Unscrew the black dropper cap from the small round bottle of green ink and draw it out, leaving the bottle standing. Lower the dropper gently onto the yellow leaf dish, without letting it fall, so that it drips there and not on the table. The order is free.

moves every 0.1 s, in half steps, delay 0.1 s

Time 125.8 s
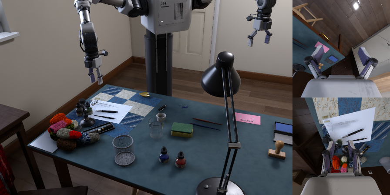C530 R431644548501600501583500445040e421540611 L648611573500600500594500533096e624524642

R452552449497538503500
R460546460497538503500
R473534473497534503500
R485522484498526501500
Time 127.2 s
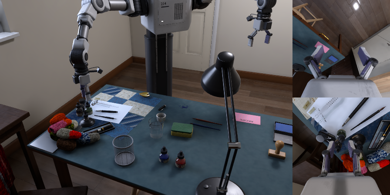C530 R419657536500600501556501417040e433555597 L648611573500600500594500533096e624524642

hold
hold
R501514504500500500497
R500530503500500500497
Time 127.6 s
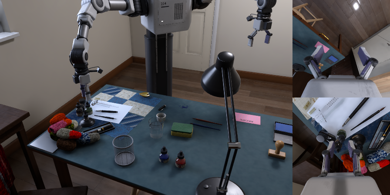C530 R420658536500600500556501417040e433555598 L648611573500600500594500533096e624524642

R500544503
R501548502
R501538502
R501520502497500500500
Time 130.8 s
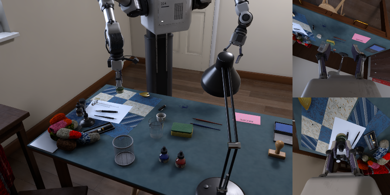C530 R466643543499600500494500400024e451532597 L609628566461582459591527468062e614523640

R607498519500528497500 L440524492474528516500
R609496520502530499500 L438524493473528514500
R607496519502530499500 L438524493471526515500
R607496519499528498500 L439522495473526517500
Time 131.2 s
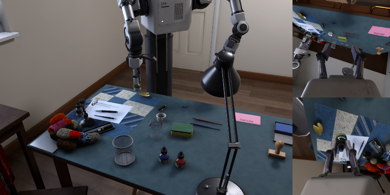C530 R489642546499600501473500404024e471527595 L596633564445569454580527446062e612530635

R609498520499528498500 L437522494474528516500
R607498519500528497500 L438522493473528514500
R609496518500530497500 L437524494471528515500
R609496518500528497500 L438524496471526515500
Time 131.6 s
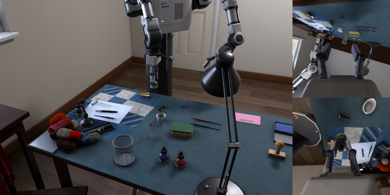C530 R511642550499600500453500412024e493525597 L583638562429554455564522427062e609541630

R609498520500528497500 L438524496473526514500
R606498520500528497500 L439522495474528516500
R602498518500530497500 L438522496474528516500
R588498514500528497500 L441522496473526514500
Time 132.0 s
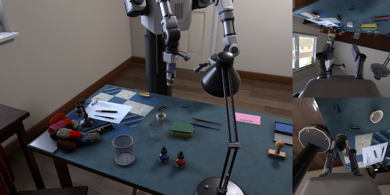C530 R533641554499600500435499424024e514526602 L570644560416538461546513412062e607555625

R571498512500528497500 L443520497474524513500
R549500510500522497500 L458514498483518511500
R532500508500516497500 L473508501488512507500
R514500504499508498500 L487502503
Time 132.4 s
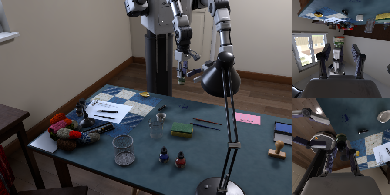C530 R547641556500600500422500437024e525529607 L560648559408526470531502405062e604570623

R505498503
R501498504500500500500
R500498503
hold
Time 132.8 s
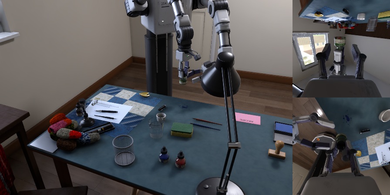C530 R548641556500600500421500439024e527529607 L559648559408525471530500405062e604572623

hold
R500498500
R500500500
R498500501
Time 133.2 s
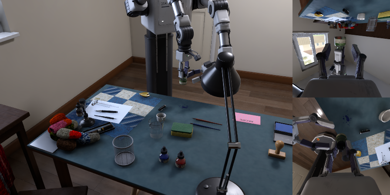C530 R548641556500600500421500439024e527530607 L559648559408525471530500405062e604572623

hold
hold
hold
L484500500500500500490
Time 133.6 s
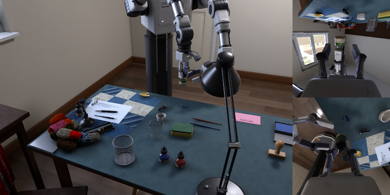C530 R548641556500600500421500439024e526530607 L559648559408525471530500405062e604572623

R500496503500502500500 L468504495
L454510491
R500498503 L449512487
L458508490
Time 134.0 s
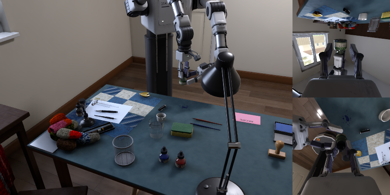C530 R548641556500600500420500439024e526530607 L551650557408525471530500405052e600574623

L473504496
R500498503500502500500
hold
hold
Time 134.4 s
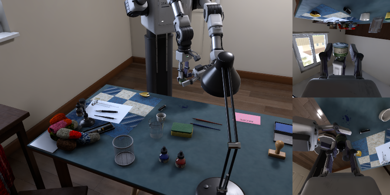C530 R547641556500600500420500440024e526530607 L546651555408525471530500405052e596578623

L500498503498500501460
L500498503498500501460
L500498503500500500460
L501498502500500500460
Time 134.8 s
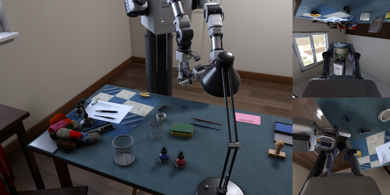C530 R548641555500600500420500440024e526530607 L546652555407525471530500405038e596578623

hold
hold
hold
hold
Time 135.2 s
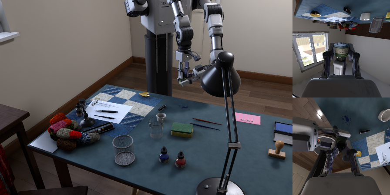C530 R548641555500600500420500440024e526530607 L546652555407524471530500405038e596578623

R501496504500488500500
R501496504500474500500
R499496506503450500500
R499496506503428500500
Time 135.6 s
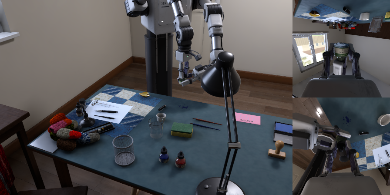C530 R548641555500600499428500431024e527530607 L546652555408524470531500405038e596578623

R499498506500408500500
R499496506500398500500
R499496506501394502500
R499496506503394500500
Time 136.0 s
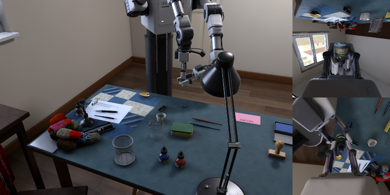C530 R548641555500600500488500401024e527530607 L546652555407524471530500405038e596578623

R501496504502394499500
R501496504502394499500
R501496504500392500500
R499496506500392500500
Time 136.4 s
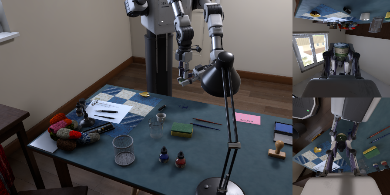C530 R548641555499600500561500421024e527530607 L546652555408525471530500405038e596578623

R498496504502392499500
R500496503502394499500
R500496503502394499500
R501496504502394499500
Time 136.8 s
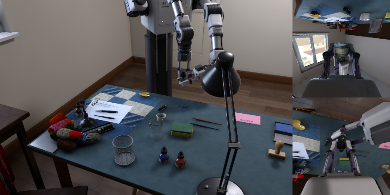C530 R548641555499600500599501489024e527530607 L546652555408525471530500405038e596578623

R501496504502394499500
R501496504502394499500
R501496504502396499500
R501496504502394499500
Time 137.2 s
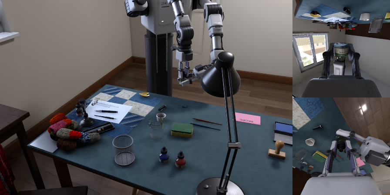C530 R548641555499600499578501562024e527530607 L546652555408525471530500405038e596578623

R501496504502394499500
R501496504502394499500
R501496504502392499500
R501496504502396499500
